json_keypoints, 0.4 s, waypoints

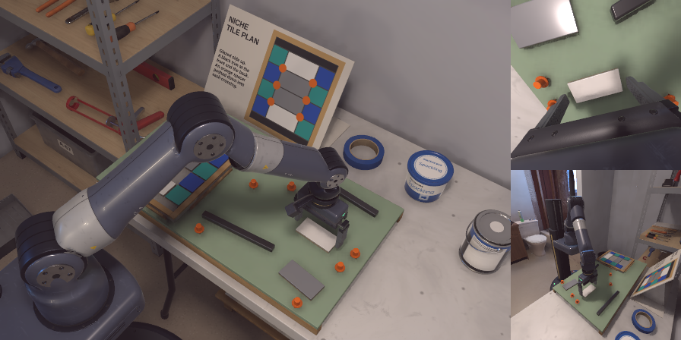R 541 -295 811, 1 0 -100, 7 100 0, 110. Base. Camera -158 -632 1917, 52 39 -76, 60 -80 0
{"arm": {"points": [539.7, -295.3, 931.2, 536.0, -360.0, 811.1, 545.1, -230.4, 811.3]}, "base": [0.0, 0.0, 0.000]}

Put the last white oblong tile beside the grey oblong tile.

{"arm": {"points": [539.1, -295.2, 916.3, 535.5, -360.0, 796.2, 544.6, -230.3, 796.3]}, "base": [-0.1, -0.2, 0.000]}
